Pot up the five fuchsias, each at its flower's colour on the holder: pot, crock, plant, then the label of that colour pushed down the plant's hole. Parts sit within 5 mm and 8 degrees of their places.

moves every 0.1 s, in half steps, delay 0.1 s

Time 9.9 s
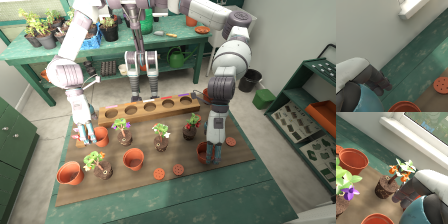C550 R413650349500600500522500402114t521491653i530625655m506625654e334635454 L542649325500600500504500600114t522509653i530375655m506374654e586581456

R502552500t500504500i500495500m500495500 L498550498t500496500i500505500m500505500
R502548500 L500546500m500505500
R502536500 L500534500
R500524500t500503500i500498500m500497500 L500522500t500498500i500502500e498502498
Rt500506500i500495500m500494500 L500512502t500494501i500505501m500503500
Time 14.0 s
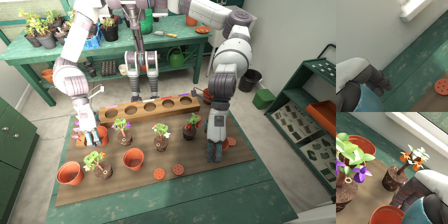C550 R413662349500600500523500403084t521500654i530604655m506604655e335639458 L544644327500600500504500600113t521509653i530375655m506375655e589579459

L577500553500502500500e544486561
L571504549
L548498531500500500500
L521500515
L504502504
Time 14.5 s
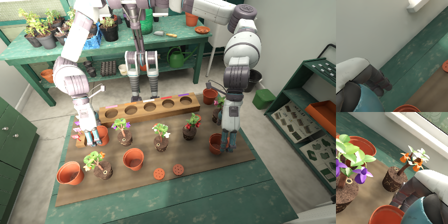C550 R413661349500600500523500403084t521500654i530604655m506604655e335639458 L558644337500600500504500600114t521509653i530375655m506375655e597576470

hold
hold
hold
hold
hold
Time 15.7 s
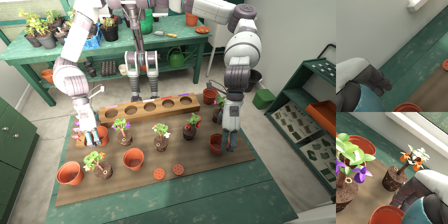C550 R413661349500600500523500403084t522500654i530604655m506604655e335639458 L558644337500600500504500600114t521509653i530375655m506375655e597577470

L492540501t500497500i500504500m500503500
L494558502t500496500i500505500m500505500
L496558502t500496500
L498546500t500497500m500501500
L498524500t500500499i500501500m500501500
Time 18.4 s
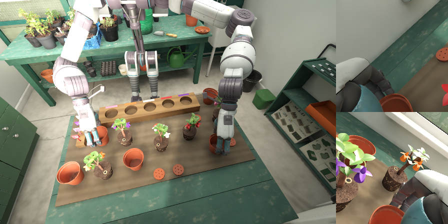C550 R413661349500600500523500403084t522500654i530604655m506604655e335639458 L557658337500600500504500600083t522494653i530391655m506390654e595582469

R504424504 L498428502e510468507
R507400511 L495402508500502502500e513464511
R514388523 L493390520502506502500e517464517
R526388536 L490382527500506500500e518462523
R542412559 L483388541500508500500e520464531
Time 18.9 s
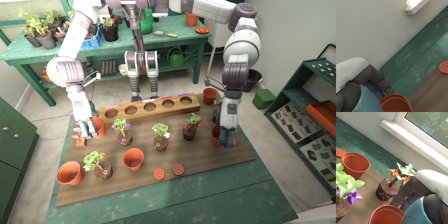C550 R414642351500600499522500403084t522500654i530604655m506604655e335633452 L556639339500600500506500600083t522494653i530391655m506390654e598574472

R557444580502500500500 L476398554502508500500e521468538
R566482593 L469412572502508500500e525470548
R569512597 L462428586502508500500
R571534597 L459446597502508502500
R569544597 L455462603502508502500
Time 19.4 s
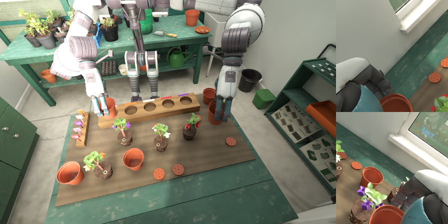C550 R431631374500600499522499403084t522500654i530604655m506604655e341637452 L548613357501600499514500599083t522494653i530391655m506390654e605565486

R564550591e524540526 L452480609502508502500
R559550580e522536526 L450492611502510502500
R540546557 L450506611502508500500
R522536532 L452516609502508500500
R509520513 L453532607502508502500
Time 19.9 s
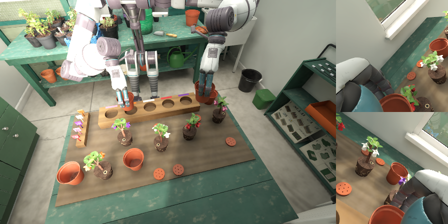C550 R445643393500600500522500403084t522500654i530604655m506604655e345645458 L536610386501600499521501598083t522494653i530391655m506390654e611563504

R502508502 L455548601502508502500
L460570589502508502500
L467586576502508502500
L476598554502508502500
L486600535502506500500
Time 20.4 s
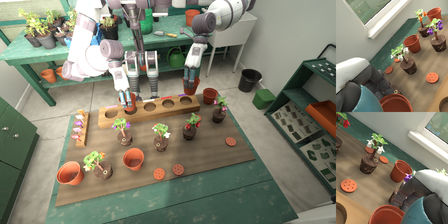C550 R445645394500600500522500403084t522500654i530604655m506604655e346646459 L525626409500600499527501596083t522494653i530391655m506390654e613563517

L493580518
L496552506
L498526500
hold
hold
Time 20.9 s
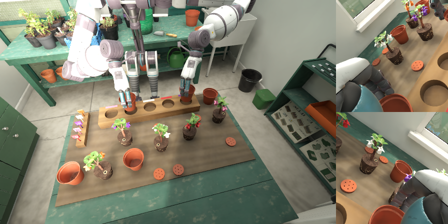C550 R445645394500600500522500403084t522500654i530604655m506604655e346646459 L524642412500600500529500596083t522494653i530391655m506390654e613564516

hold
R502508498 L502510500
R502518498498500500500 L500522500
R502534498 L500538500502500498500
R502544498498502502500 L498548502
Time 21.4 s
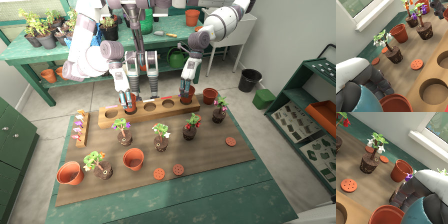C550 R445646394500600500522500403084t522500654i530604655m506604655e345646459 L524643412500600500529500596083t522494653i530391655m506390654e613565515

R500544500498502502500 L500548502500502498500
R500534500 L500540500
R500522500 L500528500
R500518500t500505501i499495500 L500518500t501494500i500504500m500503500
Rt500502500i500498500m500499500 L500510502t500498500i500501500m500501500
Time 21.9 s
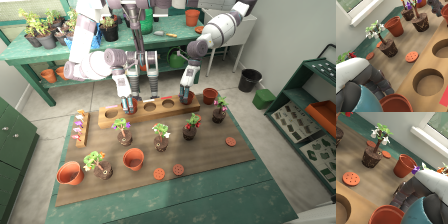C550 R446656394499600498522499402084t522500654i530604655m506604655e344650464 L524654412501600501530499595083t521494653i530391655m506390654e612568512

Rt500499500i500501500m500501500 Lt500501500i500499500m500499500
hold
Ri500501500m500502500 Lt500501500i500498500m500499500
R500500500t500499500i500501500 Lt500501500m500499500
Rt500497500i500503500m500503500 Lt500503500i500497500m500496500
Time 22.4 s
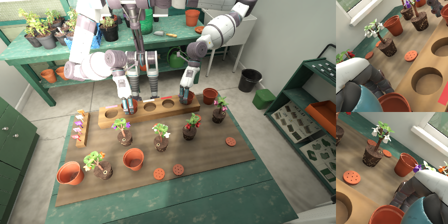C550 R446657394499600498522499402088t521498653i530606655m506606655e344650465 L524655412501600501530499595087t522496653i530389655m506388654e612568512

Rt500494500i500509500m500507500 Lt500506500i500494500m500493500
Ri500511500m500510500 Lt500505500m500495500
Rt500499500m500509500 Li500496500
hold
Rt500503500
Rt500502500
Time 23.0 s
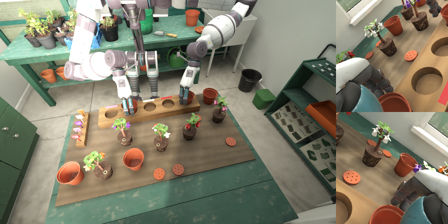C550 R446657394499600498522499402103t521494654i530617655m506617655e344650465 L524655412501600501530499595099t521502653i530383655m506382654e612568512

Rt500502500
Rt500502500
R500498500t500498500i500504500m500505500 L500498500t500502500i500498500m500498500
R500486500t500496500i500506500m500507500 L500484500t500505500i500494500m500494500
R500468500 L506466500t500506500
R502438494e508476464 L534458506500506500500t500504500
R503416486t500499500i500502500m500502500 L565462517500512500500
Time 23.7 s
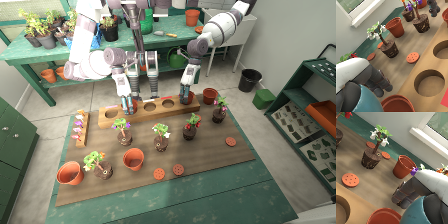C550 R446653394499600498522499402111t521492653i530623655m506624655e345649463 L525651412502600501530499595110t521507653i530377655m506377654e612567513

R508404464 L599472525500518502500
R516410445 L618482530502524502500t500501500i500498500m500498500e503458600
R520424417502500500500 L626488531500526502500e497466596
R521440399 L618492528500524504500e494474580
R522464387 L593500522502516502500
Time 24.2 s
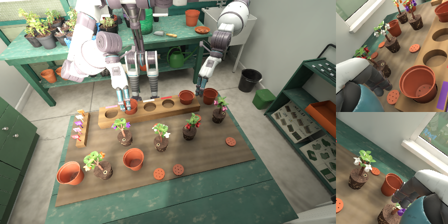C550 R449630377499600500522500402114t521491653i530625655m506625655e355636444 L555645420500600500550500587114t521509653i530375655m506375654e613555540

R524474381 L559496512500508500500
R524488379498498498500e541454457 L530498506
R524500379e541456461 L510500503
R522508379498500498500
R524520381
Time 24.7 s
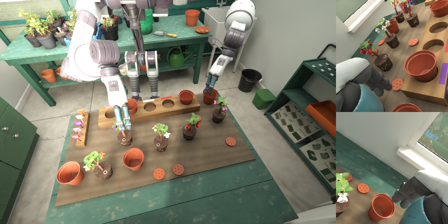C550 R456626346500600501523501403114t521491653i530625655m506625655e367624432 L563644422500600500553500585114t521509653i530375655m506375654e613554544

R524530383
R524542389
R518566409
R515580433
R507572462
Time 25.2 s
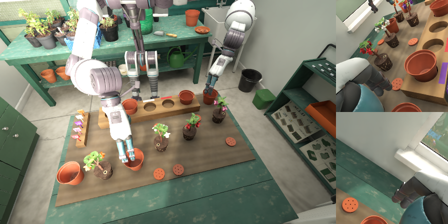C550 R461639320500600501522501403114t521491653i530625655m506625655e381618426 L563644422500600500553500585114t521509653i530375655m506375654e613554544

R501550484
R498526498
R500512502
hold
R502502500500500500500
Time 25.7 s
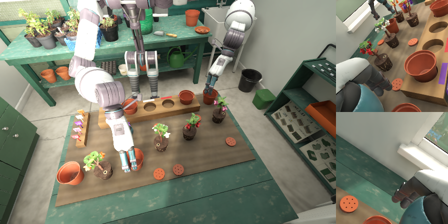C550 R461646318500600500522500403114t521491653i530625655m506625655e382620428 L563644422500600500553500585114t521509653i530375655m506375654e613554544

hold
hold
R498508498 L500510500
R498520498e496502502 L498520500
R500540498 L498538500
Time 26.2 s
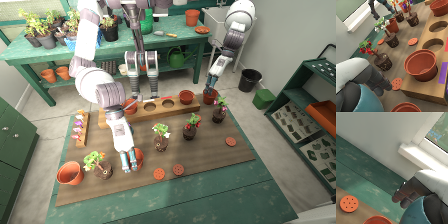C550 R461647318500600500522500403114t521491653i530625655m506625655e382621428 L563646422500600500553500585114t521509653i530375655m506375654e613554543

R500552496t500501500i500498500m500499500 L498550500500502500500t500498500m500502500
R500558498t500504500i500495500m500496500 L498556500t500495500i500503500m500505500
R500550500t500504500 L498548498
R500536500t500501500i500501500m500501500 L500536500i500503499
R498524500t500504501i500498501m500499500 L500524502500500500500t500498500i500504499m500503500
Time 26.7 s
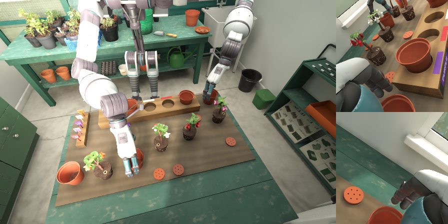C550 R461660318500600500522500403106t521495653i530620655m506622655e382624430 L563658421500600500553500585105t521504653i530378655m506379654e613556538

R500512500t500502500i500497500m500497500 Lt500495500i500507500m500506500
Rt500506500i500492500m500493500 Lt500492500i500509500m500509500
Rt500507499i500492499m500491499 L500500500t500490500i500510500m500510500
Rt500509500i500490500m500490500 Lt500489500i500511500m500511500
Rt500510500i500490500m500489500 Lt500499500i500501500m500501500
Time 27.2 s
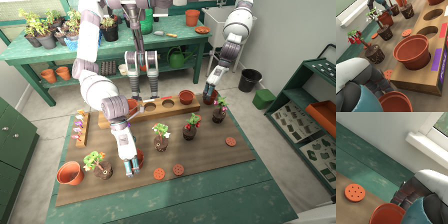C550 R461662318500600500522500403089t521503653i530611655m506613654e382626431 L563660422500600500553500585085t522495653i530390654m506390654e613556537

Rt500506500i500501500m500490500 Lt500497500i500501500
Rt500502500i500499500m500502500 Lt500492501i500502501m500500499
Rt500506500i500498500m500502499 Lt500491501i500504501m500502500
Rt500509500i500495500m500501499 Lt500490500i500506500m500505500
Rm500498500 Li500507500
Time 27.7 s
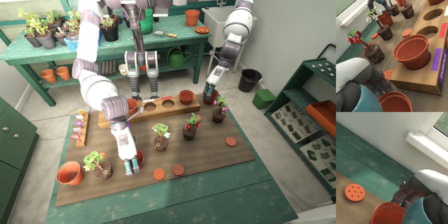C550 R461662318500600500522500403085t521505653i530610655m506611654e382626431 L563660422500600500553500585084t521494654i530390655m506389654e613556537

Rt500509500i500492500m500495500
Rt500509500
hold
hold
R500482502 L500484500
R500460502 L498462500
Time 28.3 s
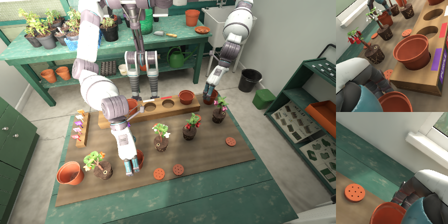C550 R461662318500600500522500403083t521506653i530609655m506610654e382626431 L563660422500600500553500585083t521494653i530391655m506390654e613556538

R498424502 L492426497500496500500
R496400506e490460477 L482402497500494500500e496492530
R493380512 L461392489500492500500e499498520
R489380519 L441398484500490500500
R482386527 L417420478502488500500
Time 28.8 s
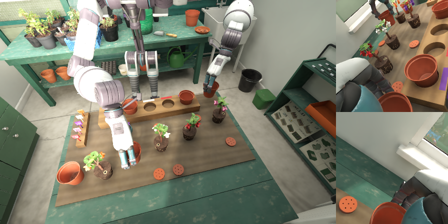C550 R461638320500600499522499403083t521506653i530609655m506610654e379617426 L557638420500600500550500587083t521494653i530391655m506390654e613554542

R476386534 L402438473500488500500
R469392548 L388460470500488502500
R460402561e450474495 L382478470500488502500
R451418577e420466498 L378494472500488500500
R444436588e413476506 L378504472500490500500
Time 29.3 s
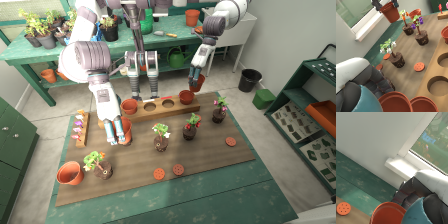C550 R453611332500600499522499403083t521506653i530609655m506610654e367610424 L530626414500600500540500592083t521494653i530391655m506390654e613561521

R435460596 L380518472500490500500
R435478602 L386532472500488500500
R435492604 L401552477498490500500e468546386
R435508606 L421568483498494500500e468544408
R435524604 L455564491498496500500e478534446
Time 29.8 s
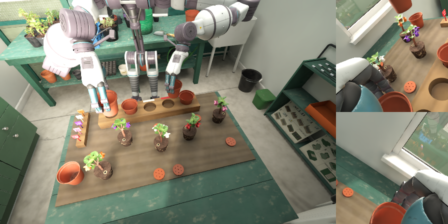C550 R437603358500600499522499403083t521506653i530609655m506610654e346615433 L501635407500600501531499595083t521494653i530391655m506390654e607573491

R439540602 L482550499
R444556592 L498526502
R450580583
R459598565
R469608548
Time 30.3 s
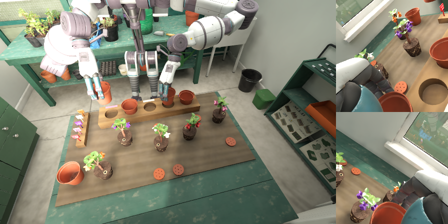C550 R422617382500600499522499403083t521506653i530609655m506610654e329628452 L497643406500600500529500596083t521494653i530391655m506390654e605576488

R478616531
R487612519e467538566
R495586510502500502500e479524545
R498556504
R502526500
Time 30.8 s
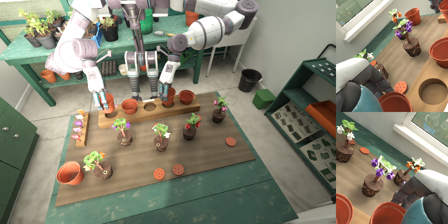C550 R418643388500600500522500403083t521506653i530609655m506610654e322637467 L497643406500600500529500596083t521494653i530391655m506390654e605576488

hold
R500500500
Rt501510500i499493500
hold
hold
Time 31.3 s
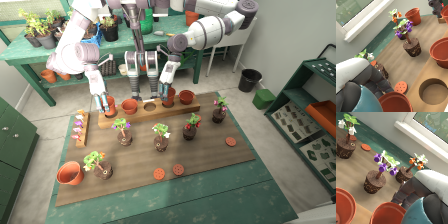C550 R418645388499600500522501402083t521506653i530609654m506609654e322637468 L497643406500600500529500596083t521494653i530391655m506390654e605576488

R502508504 L500508502
R501518508498500500500 L502518504500500498500
R502534506 L500534504500500496500
R500544502498500500500 L500544502498500496500
R498544500498500500500 L500544502
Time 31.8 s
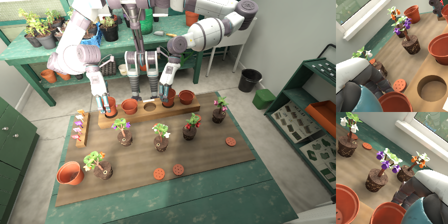C550 R418649389500600500522500403083t522506653i529609654m506609654e321639470 L497647407501600500529499596083t521494653i530391655m506390654e605577488

R500536500 L500536500
R500524500 L500524500t501491501i499505500
R500520502t500507500i500495500m500498500 L500518500t501493501i499504500m500503500
Rt500502500i500498500m500499500 L500508500t500498500i500501500m500501500
R500502500t500499500i500501500m500501500 Lt500500499i501500500m500499500
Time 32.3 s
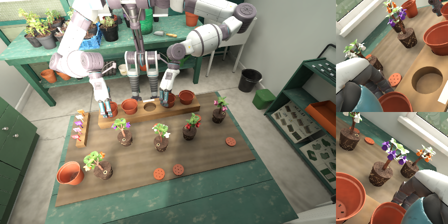C550 R418657389500600499522499403083t522506653i530609654m506609654e320642475 L497655407502600500529500596083t522494654i530391655m506390654e604581487

Lt500501500i501499500
Ri500501500m500501500 L500502500i500499500m500499500
Rt500499500i500501500m500501500 Lt500501500i500499500m500499500
Rt500497500i500503500m500504500 Lt500502500i500497500m500496500
Rt500493500i500507500m500507500 Lt500507500i500493500m500493500
Lt500506500m500494500
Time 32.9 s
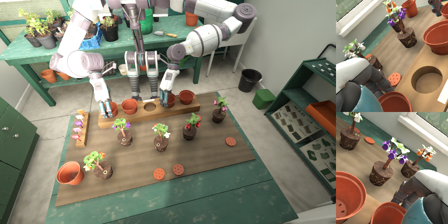C550 R418658389500600499522499403090t521502653i530613654m505613654e320642475 L497656407502600500529500596089t521497653i530388655m506387654e604581487

Rt500497500 Lt500503500
Ri500501500
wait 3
L500488500
L500474500
L500452500
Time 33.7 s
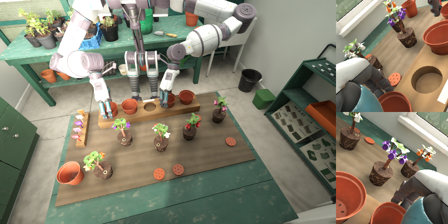C550 R418658389500600499522499403100t521498653i530618654m505618654e320642475 L497654407502600499529500596099t521502653i530383655m505382654e604580487

L500434500e502472498
L498420500e502466496
L498422498
L500440498
L500464500
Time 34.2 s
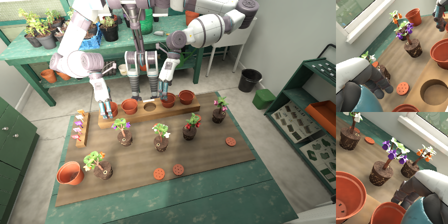C550 R418657389500600499522499403100t521498653i530618654m505618654e320642475 L497637407502600499529500596099t521502653i530383655m505382654e605574488

L500482500
hold
R500500500
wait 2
Lt500501500i498498500m500507499
Lt500505500i496494500m500532490
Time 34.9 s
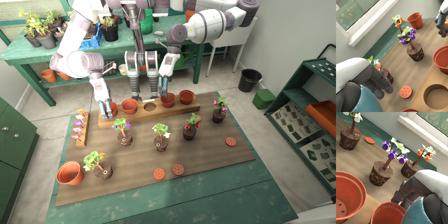C550 R418658389500600499522499403100t521498653i530618654m505618654e320642475 L497633407502600500529500596099t521502653i530383655m505382654e605573487

Lt500509500i493490499m502557464
Lt500510499i493491498m503553446
Lm503530451
hold
Lm500501490
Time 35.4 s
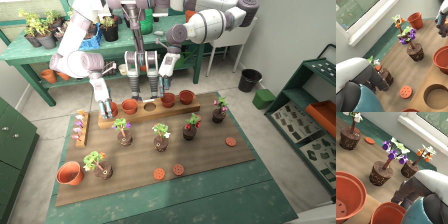C550 R418658389500600499522499403100t521498653i530618654m505618654e320642475 L497633407502600500529500596083t521513652i522373654m508445598e605573487

Li500497499
Lm500500499
hold
hold
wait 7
R500484500t500498500i500502500m500502500 L499498484t500493501i499503501
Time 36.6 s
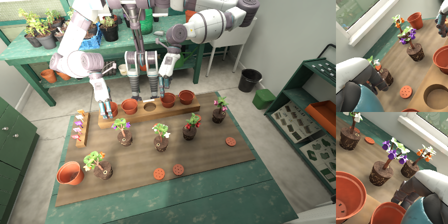C550 R418658389500600499522499403100t521498653i530618654m505618654e320642475 L497633407502600500529500596084t521513652i522372653m508445593e605573487

R498468496t500495500i500505500m500506500 L498494464500494500500t500489501i499507501
R494456472t500495500i500505500 L494488437500482500500t500487501i500510501
R486458445 L492486415500468500500t500489500i500510500
R476466410 L489486395500452500500t500489500i500510500e449516402
R470478388 L488486383500438498500t500489500i500510500e434516387
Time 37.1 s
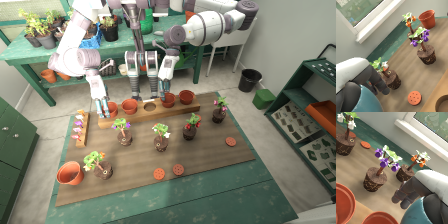C550 R417650384499600499522499403110t521493653i530623654m505623654e322639469 L496631396502600500518500598065t521500653i521382654m508445593e601575478

R468490378t500498500i500502500m500502500 L486486379498432498500t500493500i500511500e420516380
R466494375 L486488377498430498500t500495500i500506500e410516384
R466498377500500498500 L486494379498430498500t500501500i500501500e404516387
R466494377 L486494377496430498500t500496500i500504500m500500499e395514393
R466498377 L486502377496430498500t500499500i500502500m500501500e389514400
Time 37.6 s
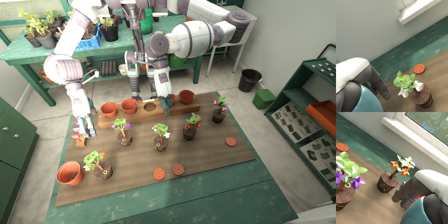C550 R408646350500600500523500403115t521490653i530626654m505625654e329630453 L493628361500600502454498589049t521490653i521394654m508445593e575580444

R468498378 L486508377496430498500m500501500e380512406
R466498375 L488516379496430496500t500499500m500500501e372512413
R468502378 L490526381496430496500e363512420
R470500384 L490540385496440498500e362514432
R471500394498502500500 L490552389496454498500e365512445
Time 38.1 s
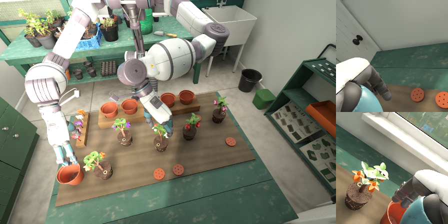C550 R400646321500600501523501403115t521490653i530626654m505625654e338622441 L490631333500600502413499550046t521487653i521397654m508446593e549583425

R479502422 L491576403496474496500e382520460
R487502451 L494592417e400526473
R494500478 L496604442496498498500e423536487
L499600462e442538496
L499582484e466536504
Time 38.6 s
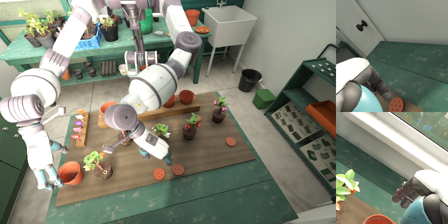C550 R395646303500600501522501402115t521490653i530626654m505625654e347613432 L488654308500600502404499529045t521487653i521397654m508446593e516590415

L500556494e486526505
L502524498e498510504
hold
L500502500
hold
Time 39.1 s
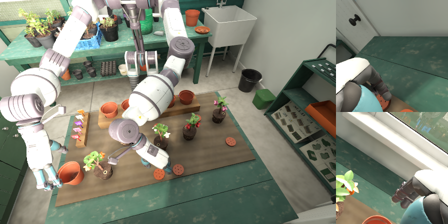C550 R396646303500600500522500402115t521490653i530626654m505625654e347614432 L488664307500600501404500529045t521487653i521397654m508446593e514593416

R500502498
hold
R500504500 L500506498
R500514500 L500518496
R500530500 L498536496t500497500i500504500
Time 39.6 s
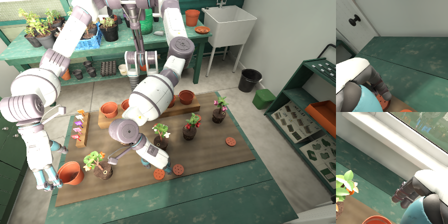C550 R396646303500600500522500402115t521490653i530626654m505625654e347614432 L488665306500600501404500530045t521487653i521397654m508446593e512594416

R500546498500498500500 L500550494498500500500t500498500i500502500m500500499
R500554498t500505500i500496500m500496500 L500550496t500495500i500506500m500500498
R502552498t500504501i500498501m500499500 L500538498t500498500i500502500m500500499
R502540498t500507501i500496501m500498500 L500518498i500502500
R500528500t500502500i500498500m500498500 L502510500t501494500i501505500m500500499
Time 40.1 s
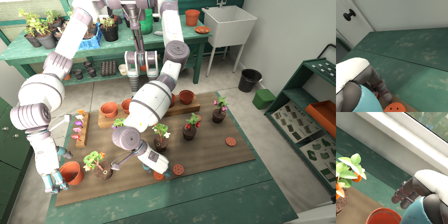C550 R396658302500600500523500403109t521494653i530624655m505623654e349618433 L487675305500600500404500530040t521484653i521401654m508446592e508598417

R500520502t500502500i500499500m500499500 Lt501491499i501509499m500500496
R500510500t500504500i500498500m500497500
Rt500499499i500499499m500498500 Lt501500500i499496500m500500502
Rt500501500i500499500 Li499492501
Rt500497499 L506508500i499490501m500500503
